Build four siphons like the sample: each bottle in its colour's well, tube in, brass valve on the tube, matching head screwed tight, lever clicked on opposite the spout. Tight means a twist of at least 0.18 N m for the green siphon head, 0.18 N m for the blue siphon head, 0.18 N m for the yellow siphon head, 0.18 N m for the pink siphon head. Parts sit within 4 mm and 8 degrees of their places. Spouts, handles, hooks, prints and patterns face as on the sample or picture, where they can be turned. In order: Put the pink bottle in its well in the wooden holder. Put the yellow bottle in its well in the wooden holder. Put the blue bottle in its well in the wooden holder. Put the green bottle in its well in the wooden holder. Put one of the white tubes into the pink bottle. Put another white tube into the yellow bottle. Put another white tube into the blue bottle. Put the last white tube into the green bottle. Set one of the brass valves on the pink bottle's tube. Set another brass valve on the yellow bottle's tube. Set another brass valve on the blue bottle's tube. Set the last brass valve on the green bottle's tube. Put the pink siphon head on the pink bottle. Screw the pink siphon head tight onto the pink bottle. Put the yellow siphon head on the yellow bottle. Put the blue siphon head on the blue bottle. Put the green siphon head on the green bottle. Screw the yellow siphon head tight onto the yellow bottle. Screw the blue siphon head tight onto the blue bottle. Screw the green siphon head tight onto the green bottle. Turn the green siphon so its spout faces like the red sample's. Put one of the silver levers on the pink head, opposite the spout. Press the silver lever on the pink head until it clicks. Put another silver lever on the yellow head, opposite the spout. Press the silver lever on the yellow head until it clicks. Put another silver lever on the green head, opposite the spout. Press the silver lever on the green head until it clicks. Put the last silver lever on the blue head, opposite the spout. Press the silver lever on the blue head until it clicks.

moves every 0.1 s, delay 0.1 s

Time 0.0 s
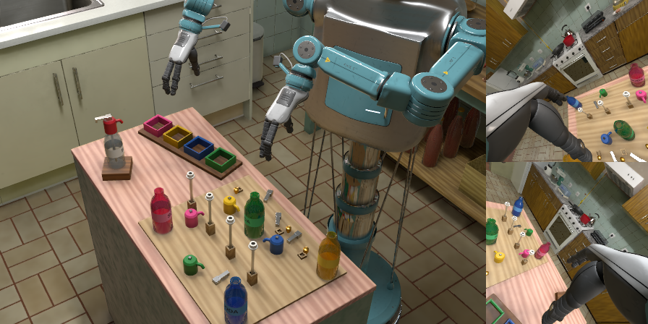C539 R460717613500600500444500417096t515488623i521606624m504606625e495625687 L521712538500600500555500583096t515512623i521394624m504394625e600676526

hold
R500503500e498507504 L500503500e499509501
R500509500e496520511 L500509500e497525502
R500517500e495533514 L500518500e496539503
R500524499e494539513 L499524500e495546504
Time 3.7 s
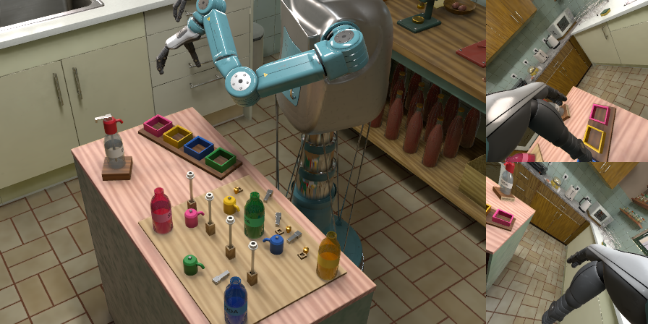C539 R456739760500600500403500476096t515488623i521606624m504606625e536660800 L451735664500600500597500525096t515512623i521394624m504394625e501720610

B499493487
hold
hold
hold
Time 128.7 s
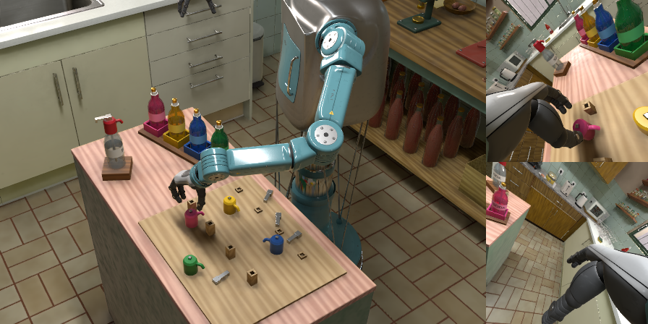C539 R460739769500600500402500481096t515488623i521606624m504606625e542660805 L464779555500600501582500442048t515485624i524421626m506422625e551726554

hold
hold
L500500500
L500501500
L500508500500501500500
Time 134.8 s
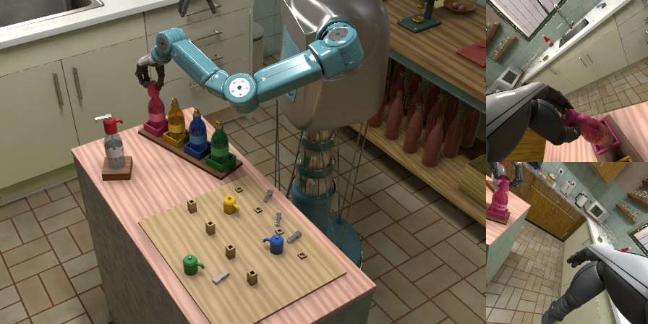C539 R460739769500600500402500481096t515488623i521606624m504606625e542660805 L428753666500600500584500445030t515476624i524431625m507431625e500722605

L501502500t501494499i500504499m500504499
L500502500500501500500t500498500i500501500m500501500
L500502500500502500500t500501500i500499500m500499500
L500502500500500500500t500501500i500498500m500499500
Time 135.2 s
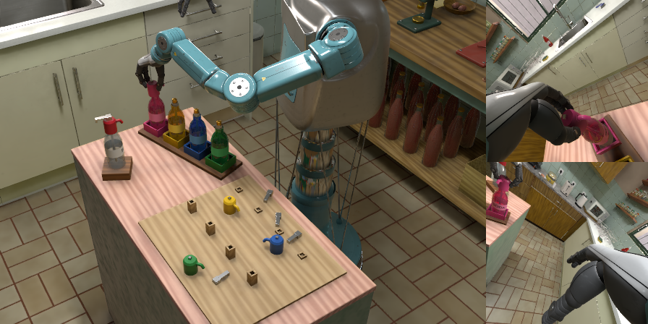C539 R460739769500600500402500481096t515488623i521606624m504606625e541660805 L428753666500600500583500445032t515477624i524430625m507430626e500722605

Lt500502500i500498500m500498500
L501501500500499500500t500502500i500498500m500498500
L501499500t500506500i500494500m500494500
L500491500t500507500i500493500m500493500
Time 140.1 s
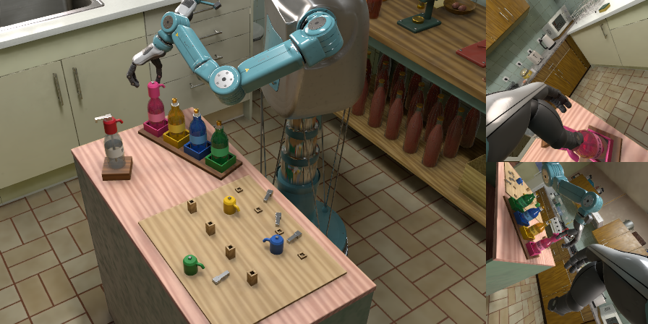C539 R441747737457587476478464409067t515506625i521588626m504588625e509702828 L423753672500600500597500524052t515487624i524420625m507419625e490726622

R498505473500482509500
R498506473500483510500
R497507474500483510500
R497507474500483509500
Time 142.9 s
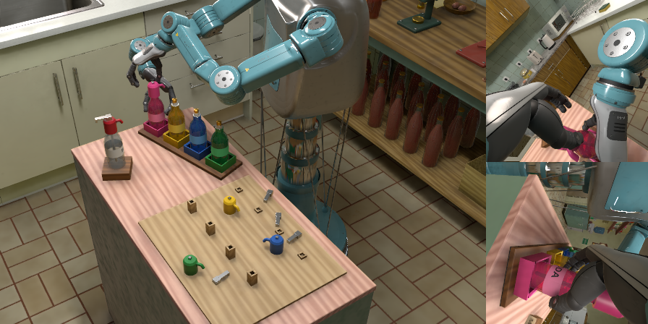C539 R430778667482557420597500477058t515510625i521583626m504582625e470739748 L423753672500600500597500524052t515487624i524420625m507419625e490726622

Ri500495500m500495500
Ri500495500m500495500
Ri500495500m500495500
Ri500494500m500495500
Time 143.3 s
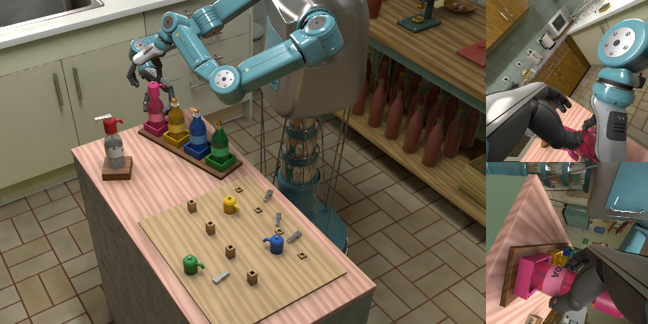C539 R430777667482558420597500477053t515509625i521577626m504576626e470739748 L423753672500600500597500523052t515487624i524420625m507419625e490726622

Ri500494500m500500499
Rt500507500i500496499m500499499 L501500499
Rt501518499i500491498m500496499 L506500496
Rt502528496i500485496m500492498 L511500491
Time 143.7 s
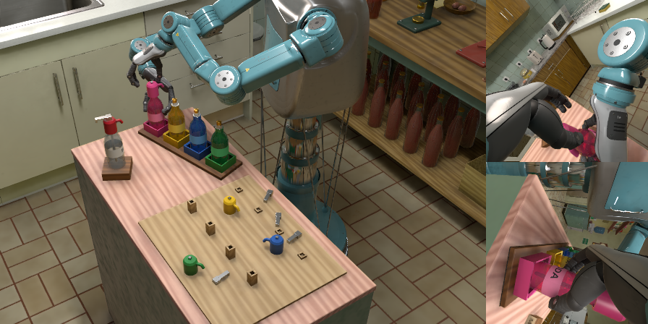C539 R430777667482558420597500477050t515509625i521574626m504574625e470739749 L424753672500600500597500523052t515487624i524420625m507419625e490726622

Rt502527495i499483496m500491498 L514500482e507503479
Rt502528495i499481496m500489498 L512500474
Rm500488497 L500500468
L486501468
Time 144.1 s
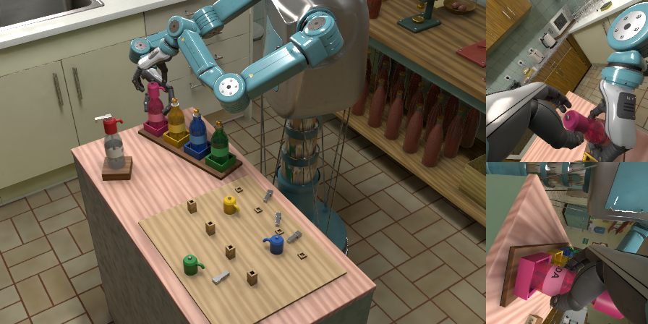C539 R430778667481558420597500477048t514512624i521575626m504574626e470739749 L428753663500600500597500524052t516486624i524420625m507419625e493728614

Ri500481495 L472501478
L464501494
L466500514
L475500528
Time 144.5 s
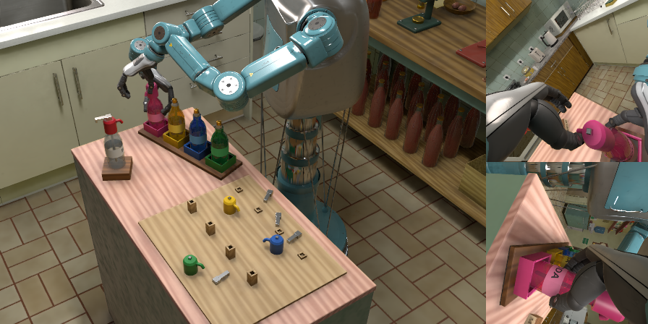C539 R429777666481557420597500477048t516511625i521574625m504573625e470739749 L416753657501600500597499524054t515489624i524420625m507419625e492725613

L493501536t500497501
R500501499500500501500 L510501536
L526501525e502507503
L536501510t502501500e507510488
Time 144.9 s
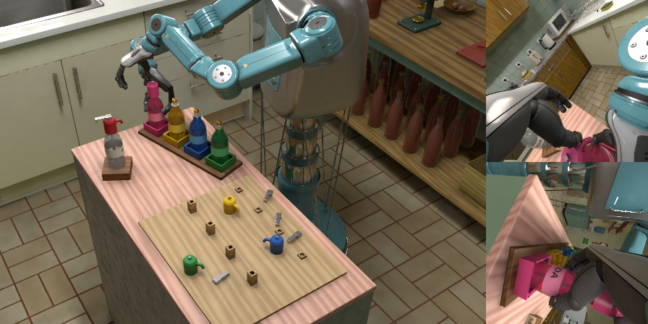C539 R430777667481557420597500477047t516511625i521574625m504572625e470740749 L416753671500600500597500523050t514485625i524420625m507419625e488724624

L535501490
L527502475t501503500
L510501465
L494501463t499503500
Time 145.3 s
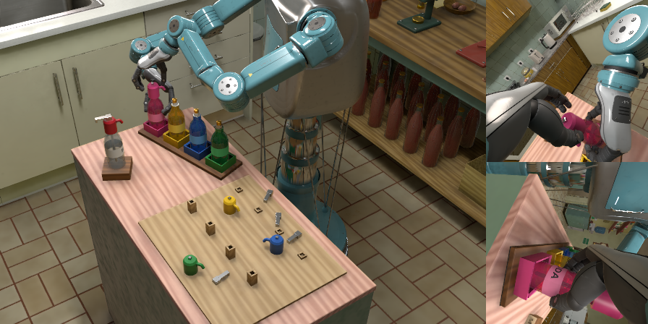C539 R430778667481557420597500477047t515511625i521574625m504573625e470740749 L428754667499600500597501524050t516485625i524420625m507419625e493728616

L476501472t498503499
L465501486
L464500506
L470500522t498499500
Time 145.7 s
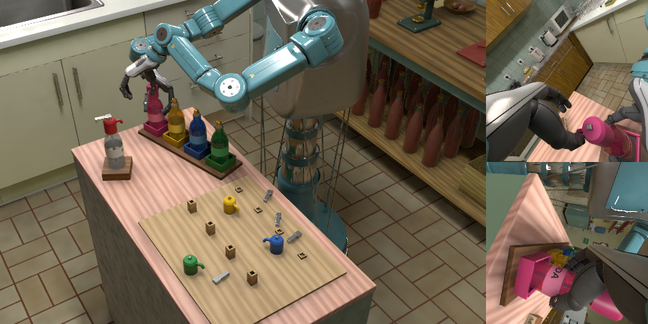C539 R429777666481557420597500477048t515511625i521574625m504573625e470739749 L418754656501600500597500524055t516490624i524420625m507419625e493726612

L485500534t499497500
L502500538e493497524
L520501530t502498500e500504509
L533501517e506511495
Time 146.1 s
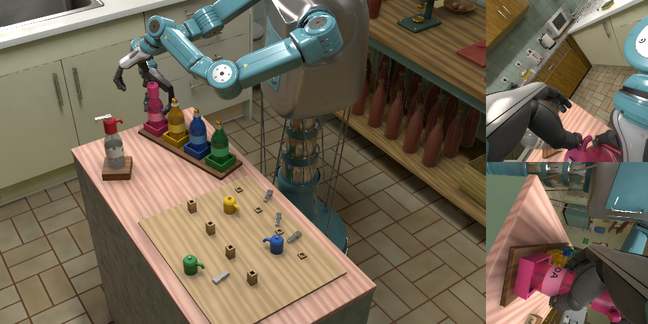C539 R430777667481557420597500477047t516511625i521574625m504573625e470739749 L414754670500600500597500523052t513486624i524420625m507419625e488723624

L537502498t502501501e511514481
L532502481
L517501470t501502501
L503501467t500503500
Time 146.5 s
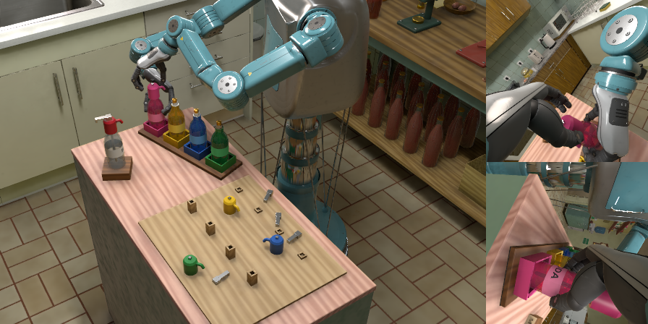C539 R430778667481557420597500477047t515511625i521574625m504573625e470739749 L428755667499600500597501523051t516485625i524420625m507419625e492728617

L493501474
L489501483t498502500
L491500492
L496498498t497500500
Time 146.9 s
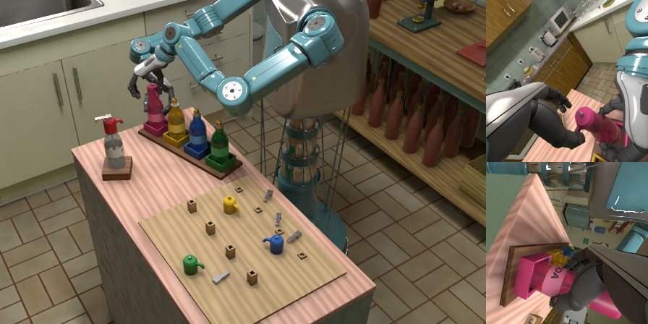C539 R430777666481557420597500477047t515511625i521574625m504573625e470739749 L425755657500600500597500524054t517488625i524420625m507419625e495728610

L500491502
L502483506t498501499i500503500m500502500
L503484512t500497499i500502500m499501500
L505490516t501492499i500504500m499503500
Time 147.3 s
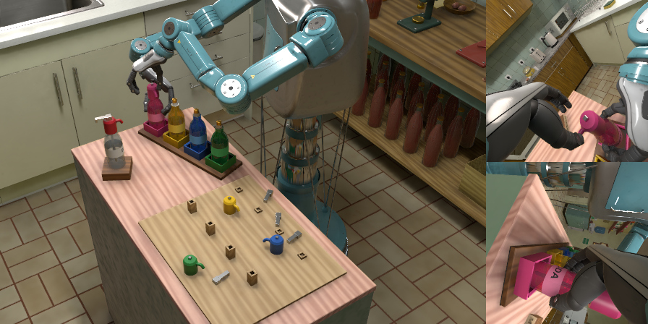C539 R430777667481557420597500477047t515511625i521574625m504573625e470739749 L425750659500600500597500524053t514489624i524421625m507420625e494727611

L505499518t501496500i500501500
Rt501528495i499482496 L505507516t501496500i500503500m500502500
L503515510t500499501
L501518504t500497500i500505500m500504500
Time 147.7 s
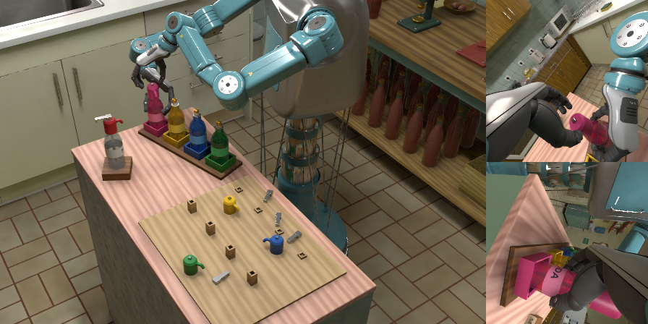C539 R430777667481557420597500477048t515511625i521574625m504573625e470739749 L428751666500600500597500523045t515483624i524424625m506422625e492727615

L500512501t500496500i500505500
Lt500496500i500505500m500504500
Lt500496500i500505500m500504500
Lt500496500i500505500m500504500
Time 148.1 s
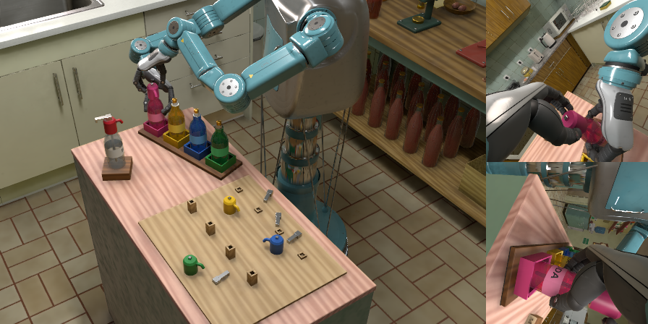C539 R429777667481557420597500477048t515511625i521574625m504573625e470739749 L428755666500600500597500524036t515479624i524430625m506427625e493729616

Lt500501500i500505500m500504500
Li499500500m500504501
L500501500500503500500i500499500m500504501
L500501500500518500500m500505500e504497485
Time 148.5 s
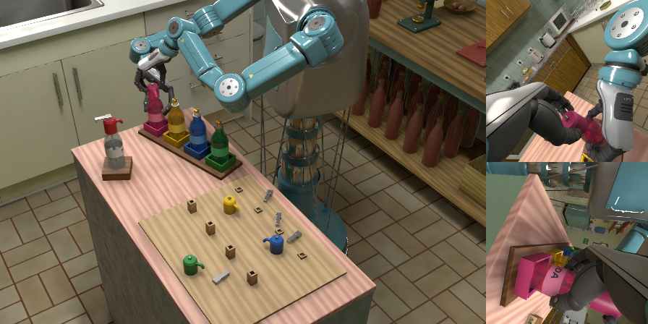C539 R430778667481557420597500477048t515511625i521574626m504573625e470739749 L428755666500600500597500523033t515480624i524431626m506431625e493729616

L500501501500533500500t500495499i500504499m500501499
L501500500500541500500t500490498i499507498m500503498
L501500501501539500500t500486497i499508498m500504498
L500499501501525500500t500490499i499506499
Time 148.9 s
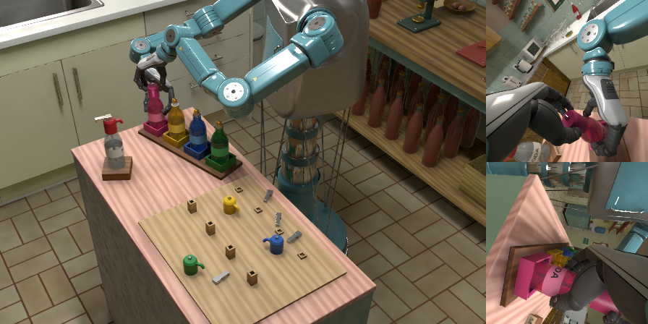C539 R430778667481557420597500477048t515511625i521574626m504573625e470739749 L428755666500600499597500476030t516478624i524433625m506433625e496728608

hold
hold
Lt501490498
hold
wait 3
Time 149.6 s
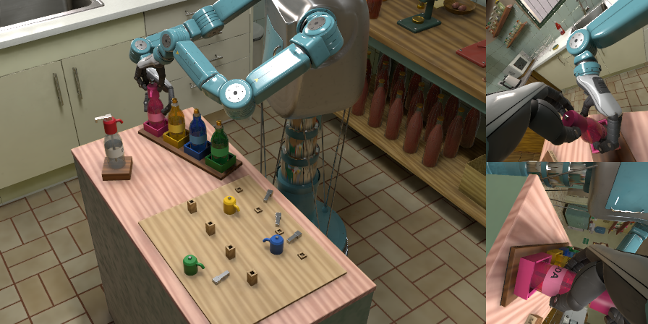C539 R430778667481557420597500477048t515511625i521574626m504573625e470739749 L428755666500600500593500462030t515477624i524433626m506433625e497727605

hold
L500500501500518500500
L501500501500535500500
Rt500528495 L501500500500542500500
L501500500500540500500t501489497i499507498m500505498
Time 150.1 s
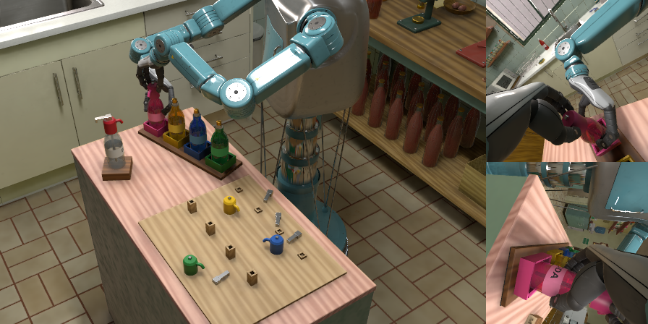C539 R430778667481557420597500477048t515511625i521574626m504573625e470739749 L428755667500600500575500434030t515477624i524433626m506433625e497726604

L500499501500525500500t501487497i499508498m500506498
L500499501500509500500t501486497i499509498m500507498
Lt501488497i499507498m500505498
Lt500490498i499506499m500504499
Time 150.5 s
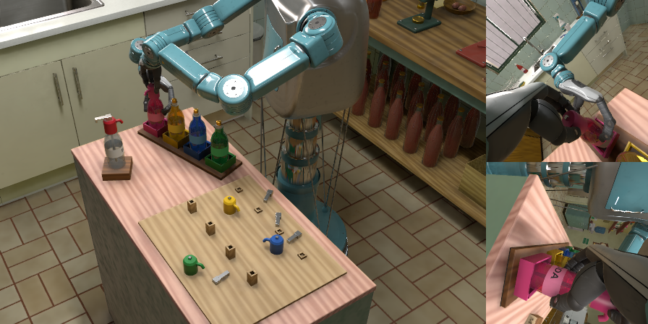C539 R429778667481557420597500477048t514511625i521574626m504573625e470739749 L428755667500600500552500415029t515477624i524433626m506433625e495724605

L500499500500503500500
L501500500500518500500
L501500499500533500500i499506498
L501500499500541500500
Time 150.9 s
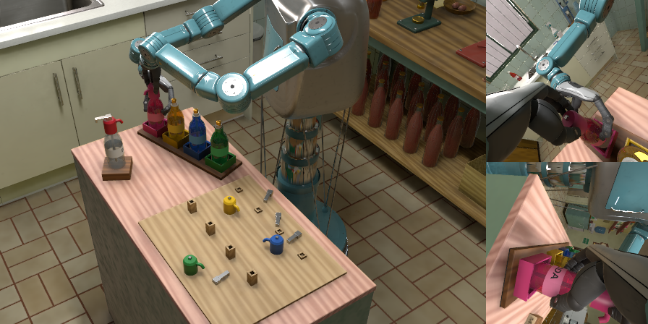C539 R429778667481557420597501477048t514511625i521574626m504573625e470739749 L429755667500600500537500407029t515477624i524433626m506433625e494723606

L501499500500539500500t501488498i499507498
L501499501500525500500t501487497m500505498
L501499501500510500500t500488497
Lt499487497i499508498
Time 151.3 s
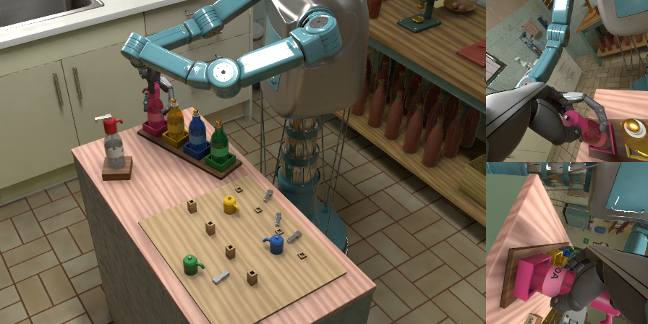C539 R429777667481557420597501477048t514511624i521574626m504573625e470739749 L429755667500600500493500400029t517477624i524433625m505433625e488717616

Lt498486497i499509498m501505498
Rt503528495m501488496 Lt498489498i499507499m501504499
L500500500500499500500t499496500i500502500m500501500
Lt500501500i500499500m499500500
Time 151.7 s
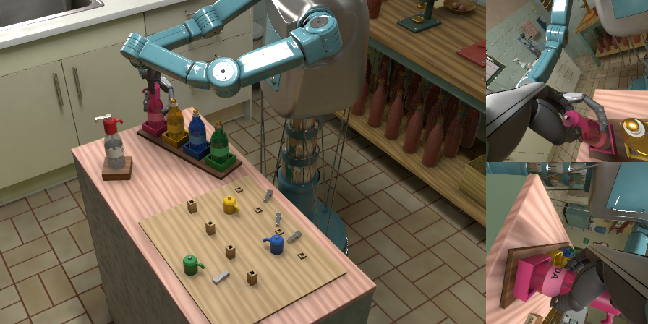C539 R429777667480557420597501477048t513511624i521574626m504573625e470739749 L429755667500600500493500400029t517478624i524433626m506433625e488717617

Lt500501500i500499500m499499500
L500500500500501500500t500502500i500498500m500498500
Lt500502500i500497500m500497500
Lt500505500i500493500m501492500
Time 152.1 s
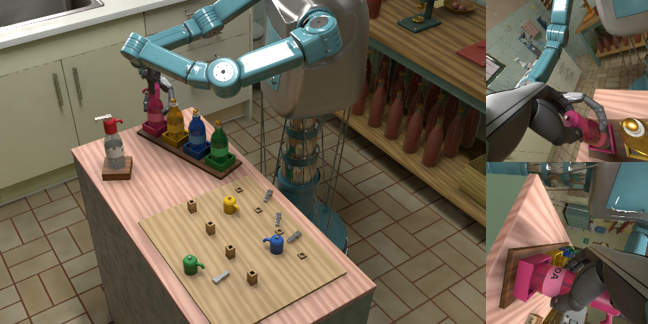C539 R429778667481557420597501477048t514511624i521574626m505573625e470739749 L429755667500600500493500400034t517480624i524431626m505432625e488717617

Rt504528495i499483496 L500499500500496500500t499508500i500489500m501488500
L500498500500490500500t498500500i500498499m501497500
L500497499500486500500t498500500i500498499m501498500
L500497499500484500500
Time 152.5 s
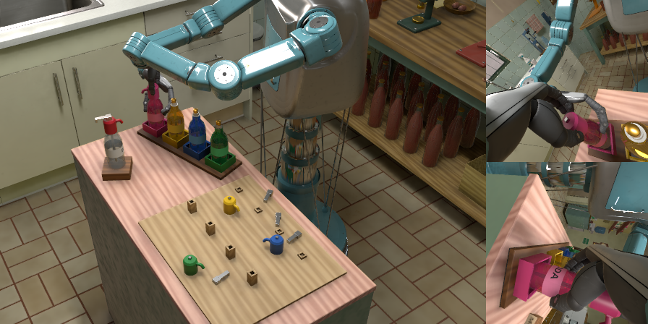C539 R429778667481557420597500477048t515511625i521573626m505573625e470739749 L429754667500600500502500400046t516484625i524424626m506423625e489718615

L499496500500485500500i500499500m500499500
L499497501500486500500
L499498500500486500500
L500500500500486500500t500497500i500502500m500503500e505502489
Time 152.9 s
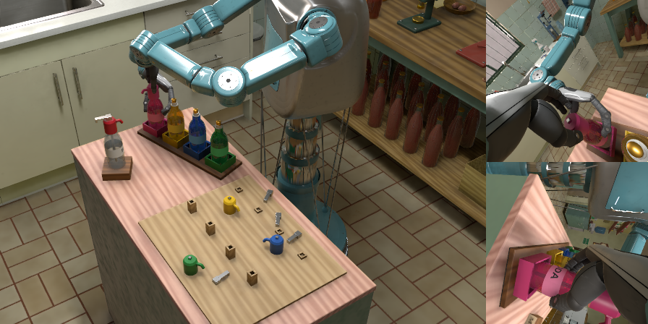C539 R429778667481557420597500477048t515511625i521573626m505573625e470739749 L428753667500600500524500403046t515484625i524423625m506423625e491720610

L500504500500489500500t500494500i500505500m500505500
L500508500500494500500m500505500
L500506500500497500500t500495500i500505500m500505500
Lt500495500i500505500m500505500
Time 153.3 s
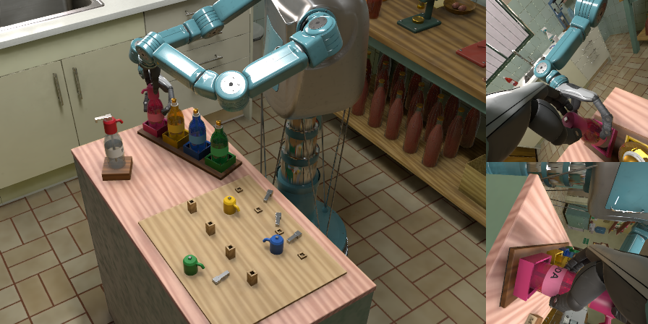C539 R429778667481557420597501477048t515511625i521573626m505573625e470740749 L428755667500600500537500407037t515479625i524427625m506428625e493722607

Lt500501500i500505500m500505500
Li500505500m500501500
Li500505500
Li500505500m500499500
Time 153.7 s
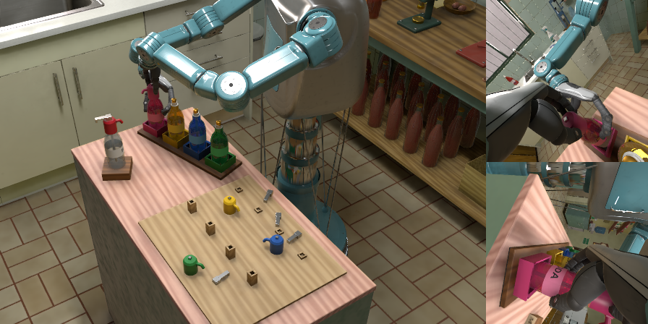C539 R429778667481557420597501477048t515511625i521573626m505573625e470740749 L428755667500600500538500407033t515480625i524433625m506431626e494722607

L500501500t500495499i500501499m500502499
Lt500489498i499502499m500505499
Lt501489498i499503499
Li499504499
Lt501489498i499505499m500505498
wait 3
L500501500500509500500
L500501500500526500500
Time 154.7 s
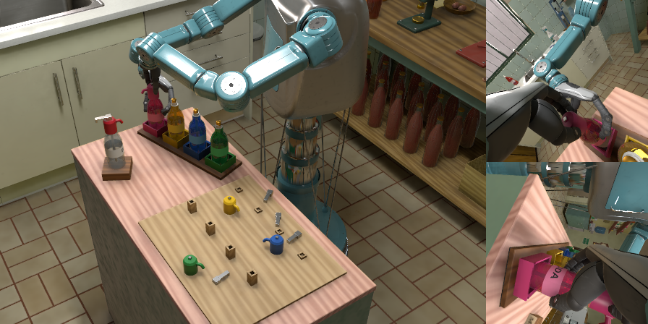C539 R429778667481557420597501477048t515511625i521573626m505573625e470740749 L429755667500600500537500407029t515478624i524434625m506432625e494722607

L500501500500538500500
L500501500500542500500t497488497i500506498
L501500500500534500500t495486497i499507498m500505499
L501500500500517500500t494485497i499508498
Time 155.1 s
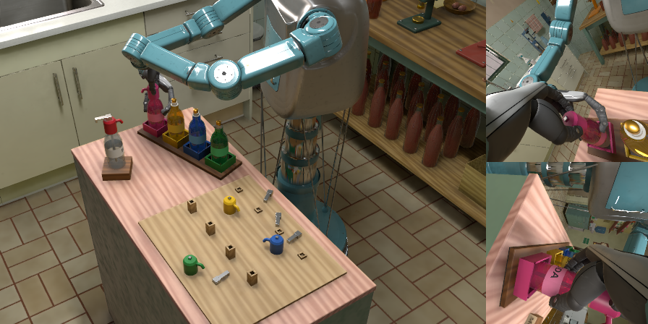C539 R429778667480557420597501477048t516511625i521574626m505573625e470740749 L428755666500600500491500400029t520477624i524433625m506433625e487716618

L501500500m500506498
Lt492486497
L501501500500501500500
L500501500500491500500t492478494i499511497m501509497
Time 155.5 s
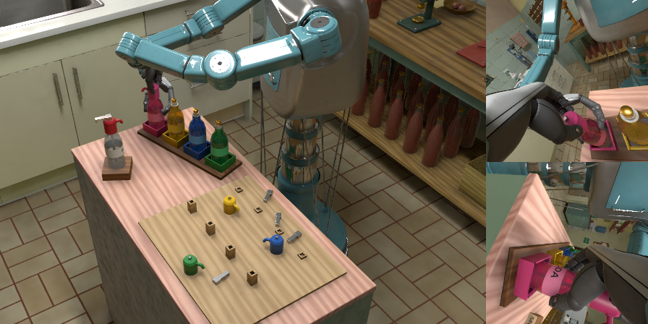C539 R429777667480557421597501476048t516511625i521574626m505573625e470740749 L429755666500600500477500403028t520477624i523434625m505434625e486714622

L499501500500473500500t492476492i499513496m501510496
L499501499500460500500t493475492
Rt500528495 L499501500500455500500m500512495e521516463
L498500500500453501500t501476493i498510497
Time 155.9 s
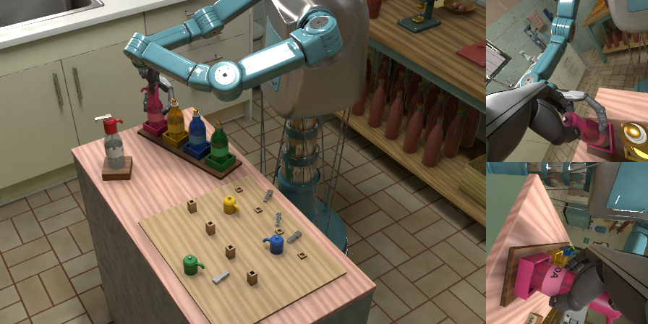C539 R429777667480557420597501476048t516511625i521573626m505572625e470740749 L429755667500600500511499401027t513476624i524436625m507432625e490720613

L498501500500453501500t506476493m499514495
L498501499501453501500t511476494i498507498
L498501499500453500500
L498501499500453500500t511475493i498508497
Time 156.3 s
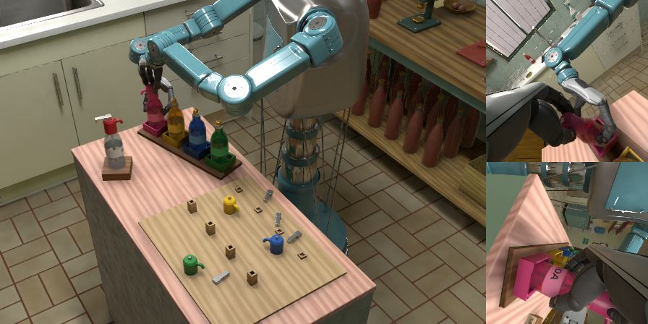C539 R429777667481557420597500477047t515510625i521572625m505572625e470739748 L428755667500600500571500429027t507476624i524437624m507431625e496723603

L498501499500453500500
L498501499500463501500
L499501499500481501500
hold
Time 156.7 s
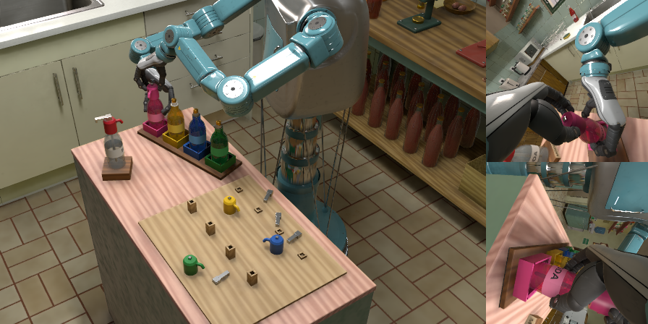C539 R430778667481557420597500477047t514510625i521573625m505572625e470739749 L428755667500600500598500480028t514476624i524435625m507432625e495726606

hold
hold
L499501500499501500500t501488498i499506499m499507498
L500501500499502500500t500501500i500501500m500501500
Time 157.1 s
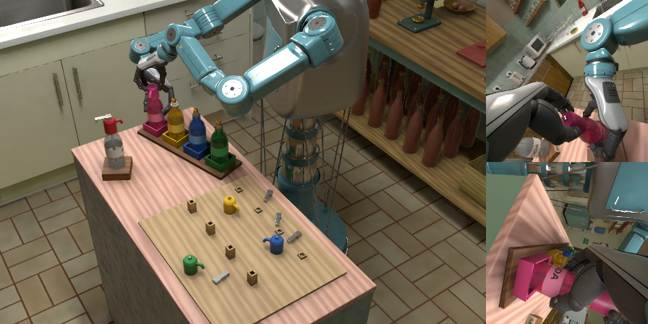C539 R430778667481557420597500477047t514510625i521573625m505572625e470739749 L428755666500600500599500489028t515476624i524435625m507432625e495726607

L500501499500501500500i500499500m500499500
Rt503530495 L500501499500499500500t500501500i500498500m501498500
Lt500501500i500498500m500498500
L500499500t500502500i500497500m500497500
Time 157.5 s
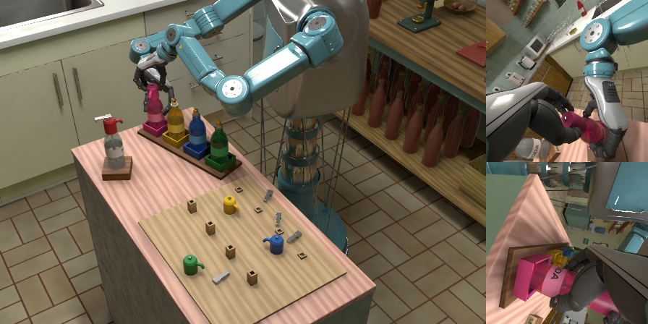C539 R430778667481557420597500477047t514510625i521573625m505572625e470739749 L428755666500600500599500489032t515478624i525433625m506430625e495726607

L499491500t500507500i499490500m500491500
L498481499500498500500t500508500i499485500m500490500
L492479497500494500500i499490500m500493500
L486484495500490500500i500496500
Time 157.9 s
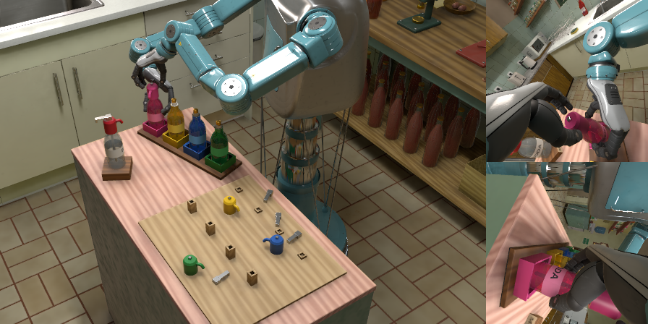C539 R429778667481557420597500477048t515510625i521573625m505572625e470739749 L427751666500600500600500490046t515484624i524423625m507422625e494724607

L482490494500489500500
L481494493500489500500i500501500
L479497492500489500500
L479502492500489500500
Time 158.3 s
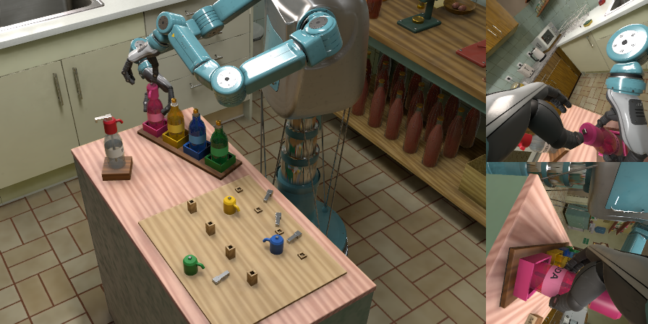C539 R429778667481557420597500477048t515510625i521573625m505572625e470739749 L421746664500600500600500505053t515487624i524419625m507419625e491720612

L483510494500489500500
L488517496500489500500
L494521498500493501500
L498519498
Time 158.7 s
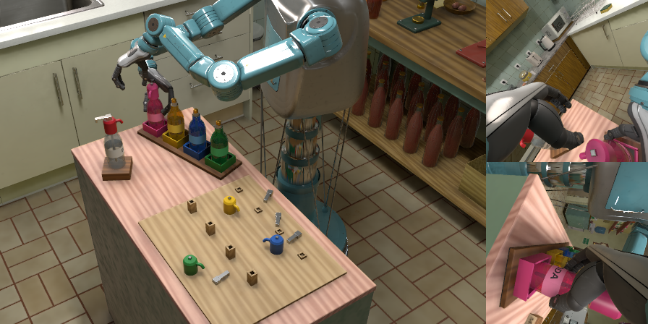C539 R429778667481557420597501477048t515510625i521573625m505572625e470739749 L413750661501600500598499522052t515487624i524420625m507419625e489720617

L503512494
L508504489
L517500487
L526500489e512505477
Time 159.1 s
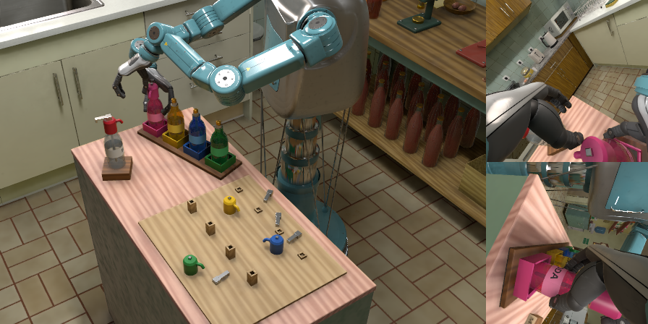C539 R429778667481557420597500477048t515510625i521573625m505572625e470739749 L414755659500600500597500524053t515487624i524420625m507419625e491723615

L532500501
L532500515
L520500529
L505500536
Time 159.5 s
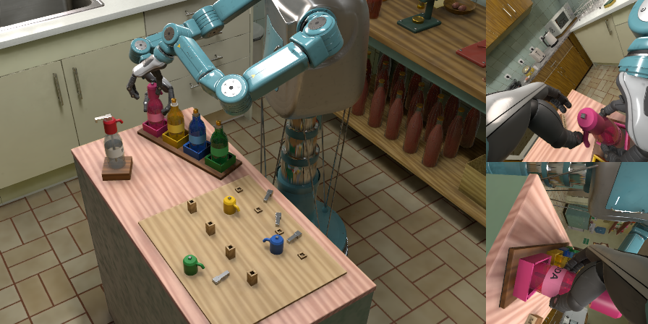C539 R430778667481557420597501477048t515510625i521573625m505572625e470739749 L426755659499600500597501524051t515486624i524420625m507419625e495726609

L487500533
L473499525t501502500
L465499508
L465499491
